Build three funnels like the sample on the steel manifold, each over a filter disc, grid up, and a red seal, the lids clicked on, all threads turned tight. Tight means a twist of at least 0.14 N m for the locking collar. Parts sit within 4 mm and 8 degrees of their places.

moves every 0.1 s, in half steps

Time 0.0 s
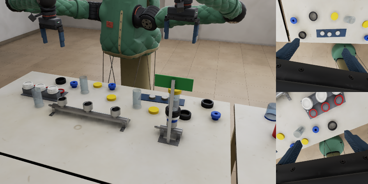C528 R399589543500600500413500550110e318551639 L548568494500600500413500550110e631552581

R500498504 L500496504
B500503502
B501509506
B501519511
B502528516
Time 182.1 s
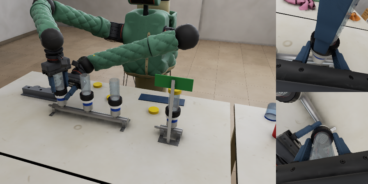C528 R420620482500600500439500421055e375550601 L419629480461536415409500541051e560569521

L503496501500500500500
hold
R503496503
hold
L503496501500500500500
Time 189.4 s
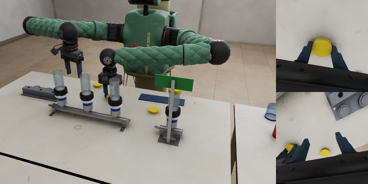C528 R426623524500600500417500555068e346582621 L471649515500600500408500540047e597586518

R504510556 L498438494
R505514577 L492416484
R512524591e474516542 L485400467e474460505
R523530598e475516540 L478394453e463458504
R541538592e486518522 L471388440e455458505
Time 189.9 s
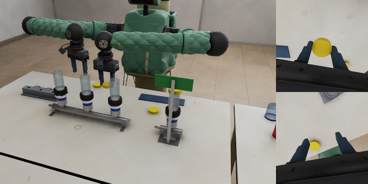C528 R429629545500600499417501555068e339584632 L467626507500600501408500540047e594577520

R564544569e501518491 L473394439e451462504
R577546541 L473392437
R580536513 L473390437
R570526495 L469394434
R549516490 L468404429e427468508
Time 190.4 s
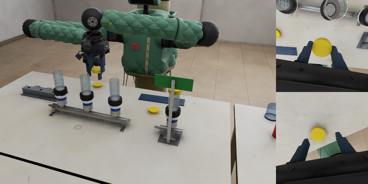C528 R446639551500600500417500555068e343587624 L459599490500600501408500540047e582566522

R529508492 L464422426e418472509
L464446424
R504498501 L469470432
L476484449
L487490468
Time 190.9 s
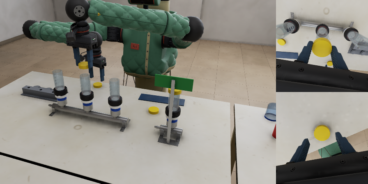C528 R448640551500600500417500555068e344587621 L451589473501600501408500540047e565561524

hold
L504496499
hold
hold
R503514501 L500514500
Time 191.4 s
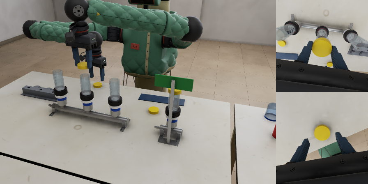C528 R448640551500600500417500555068e344587621 L451589473500600500408500540047e564561524

R503532501 L500530500498500501500
R503542501503498501500e501522491 L502538499e495524491
R501538502 L504534501e496522493
R503530501500500500500 L505528503e491522492
R503518501 L503524503e489524493
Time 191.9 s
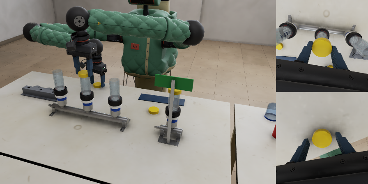C528 R448649551500600501416500555068e344591620 L451598472500600500408500540047e565565522

R503506501 L501514502e485518494
L503510501
L503510501
L503514501
L502520499
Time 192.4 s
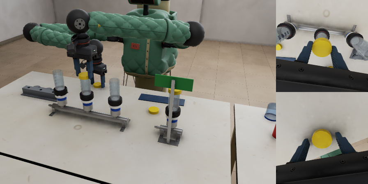C528 R449650551500600500416500555068e344591620 L451600472500600499408500540047e566566522

L502524499
hold
hold
L502514499
L502504499
L503502501
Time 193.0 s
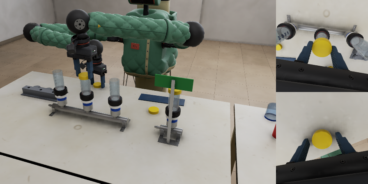C528 R448650551500600500416500555068e344592620 L451600472500600500408500540047e565567522

hold
hold
hold
L503496503
hold
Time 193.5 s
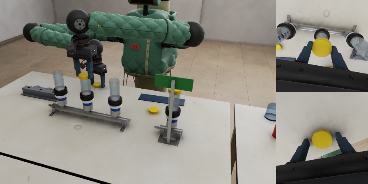C528 R448650551500600500416500555068e344592620 L451600472500600500408500540047e566567522

hold
hold
R503496501500500500468 L503496501500500500521
hold
hold
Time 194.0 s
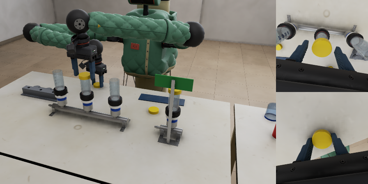C528 R448650551500600500416500555047e344591620 L451600472500600500408500540068e566567522

hold
hold
R500480500 L503482501
R499458498 L505464503
R494432483 L528450507
R488416464 L560448514
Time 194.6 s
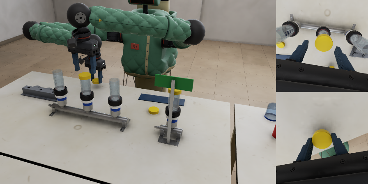C528 R447641548501600500416500555047e344589621 L454593473500600500408501540068e567564522

R477408438501500502500e517466482 L599468517e580498500
R471410419e521466476 L621502521e609512499
R464412406e526470470 L628534522e620530498
R459412404e529472467 L622554524e618542500
R460414406e532474464 L610574524e606552502
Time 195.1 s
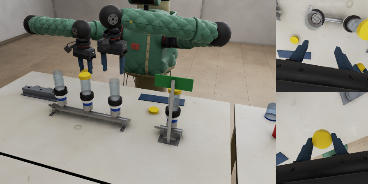C528 R439621529500600501416500555047e349579616 L480597478500600499408500540068e596566523

R459410404e538472457 L604588522e603558505
R462412407e542474454 L597594520e593560507
R460412406e547472450 L597596520e590560512
R461414403e554472446 L598598522e590560516
R460424401e559476442 L594592521e585558522
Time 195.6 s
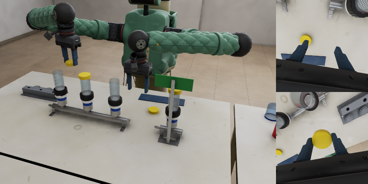C528 R428597502500600501416500555047e359570606 L508624483500600499408500540068e623579527

R459440402e560482442 L589586519e577554522
R462462412 L575572517e562544521
R466478431 L558556514
R475488451 L539538510
R485494475 L519516506
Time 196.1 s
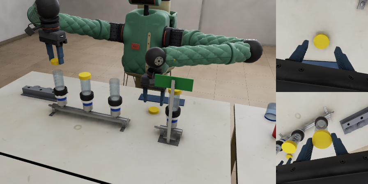C528 R421589484500600501416500555047e371566596 L523639486500600500408500540068e640589533

L506504504
hold
hold
R501498502
hold
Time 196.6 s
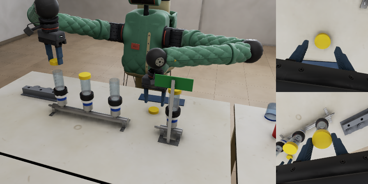C528 R420589482500600500416500555047e372566595 L524640486500600500408500540068e641590534

R499498503 L499496503
R497498503 L497496503
hold
L497496503
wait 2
R499514504 L499512503
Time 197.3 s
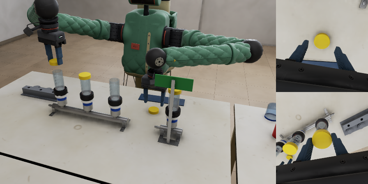C528 R420589482500600500416500555047e372566595 L524640486500600500408500540068e641589534

R499530504 L499530503
R499538503 L499540503
R499534503 L499538503
R499526503 L499528503
R499522504 L499518503e489508493
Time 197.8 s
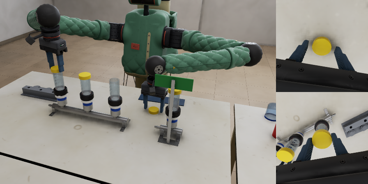C528 R420598482500600500416499555047e369570596 L524649486500600500408500540068e641594533

R499514504 L499506503
R499510503
R499508503
R499514503
R499520503
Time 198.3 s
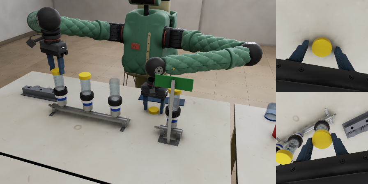C528 R420600483500600500416500555047e369572596 L524650486500600500408500540068e641593533

R498524501
R498522501
hold
R499508503
R499500503
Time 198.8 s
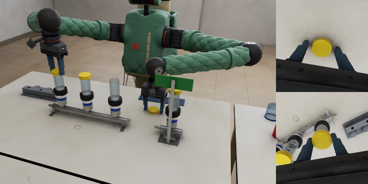C528 R420601482500600500416500555046e369572595 L523650486500600500408500540068e641593533

R499498503500500500500
hold
hold
hold
hold
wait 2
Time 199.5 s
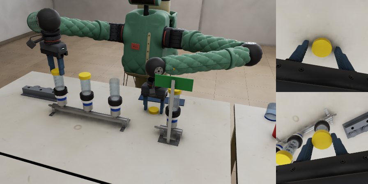C528 R420601482500600500417500555047e369572596 L523650486500600500408500540068e641593533

R499498503500500500521 L499496504500500500468
hold
L501496502
hold
hold
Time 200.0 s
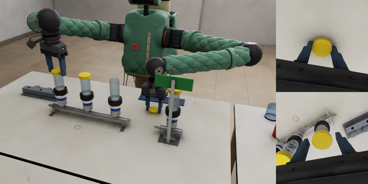C528 R420601482500600500417500555068e369572596 L524650486500600500408500540047e641593533

hold
R499486503 L499484503
R499466503 L497464503
R498446518500498500500 L491438497
R491434543500494500500e494476515 L480414492e466470486
R484446573500490500500e472474541 L465400484e449460479
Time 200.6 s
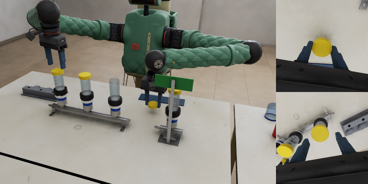C528 R420592486500600500416500554068e368568598 L522640485500600500408500540047e639589533

R477468601500488500500e452468569 L447390474e432456472
R476492616500486500500e440484579 L439392470e420458470
R476498622499484498500e436502581 L438392466e414456472
R478498623501482497500 L437390464e411454475
R477498626502484499500 L435388465e406454477
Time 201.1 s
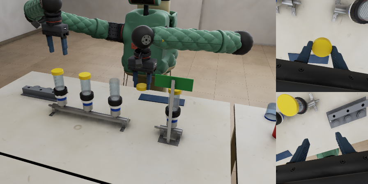C528 R414589514500600499409500542068e352564620 L508612477500600500408500540047e622576528

R480496616502486499500 L435392465e403454480
R482496603502486499500 L430404462e394460481
R486498583502488499500 L424422456e386466481
R491500560502492499500 L421450455e384478482
R497498535 L433472459
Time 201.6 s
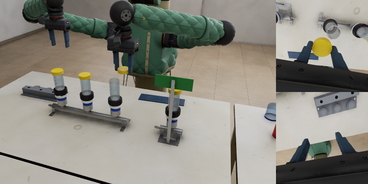C528 R409589537500600500405500532068e341567638 L489591467500600501408500540047e598565524

R501496516500498500500 L452484470
L473490482
R505496503
hold
hold
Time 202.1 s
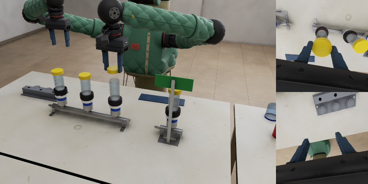C528 R409588539500600500405500531068e341567639 L482589462500600500408500540047e589564523

hold
hold
hold
R504496501 L504500501
R506496500 L506500500
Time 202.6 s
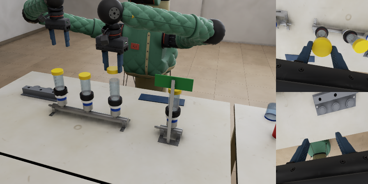C528 R409588539500600500405500531068e340567639 L482589462500600500408500540047e589564523

hold
hold
hold
L502512506
L502528506
L504538505
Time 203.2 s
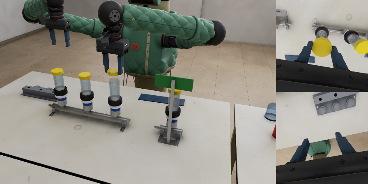C528 R409588539500600500405500531068e341567639 L482592462500600500408501540047e590566523

L505534503
L503528501e491520492
L503522501e490512495
L501514502
L503510501
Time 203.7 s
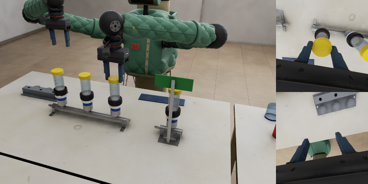C528 R409589539500600500405500531068e341567639 L482600462500600500408500540047e592569522

L503510501
L503512501
L503518501
L503522501
hold
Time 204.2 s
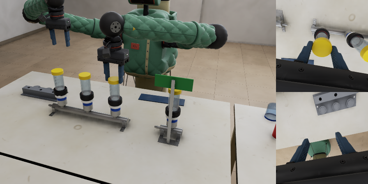C528 R410588539500600499405500531068e341567639 L482601463500600499408500539048e592570522

hold
L503504501
L503496501
L503494501
L503494503
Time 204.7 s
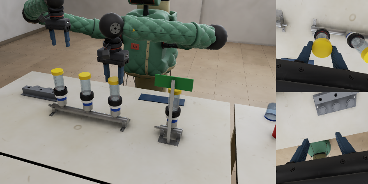C528 R409589538500600500405500531068e341567639 L482601462500600500408500540047e592570522

hold
hold
L503496503500500500521
L503496501
hold
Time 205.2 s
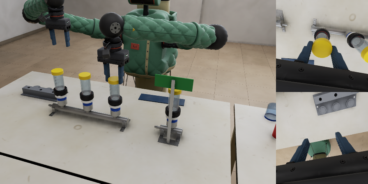C528 R410588539500600500405500531068e341567639 L482601462500600499408500540055e592570522

hold
hold
L503482501
L503462503
L510440518
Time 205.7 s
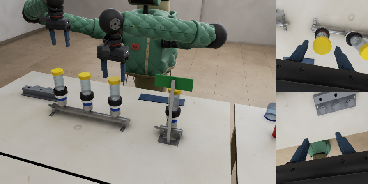C528 R410589539500600500405500531068e341567639 L482596463500600500408500540068e591568522

L521430537501500502503e510476509
L537440566e536476513
L551462588e559488514
L560478602e570500514
L561482606e571502516
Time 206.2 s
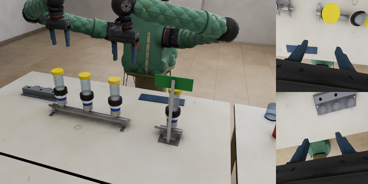C528 R410588539500600500405500531068e341567639 L491586479500600499408500540071e605563526

L554486598e560502516
L546486586
L538488568
L527492548
L515496526
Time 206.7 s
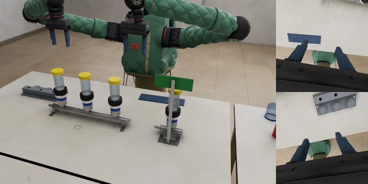C528 R410588539500600500405500532068e341567639 L502583500500600500408500540071e619562531

L506496513
hold
hold
hold
hold
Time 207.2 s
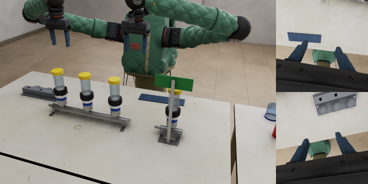C528 R410588539500600500405500531068e341567639 L502583500500600500408500540071e620562531

hold
hold
hold
hold
hold
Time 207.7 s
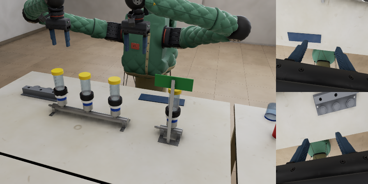C528 R410588539500600500405500531068e341567639 L502583500500600500408500540071e620562531

done
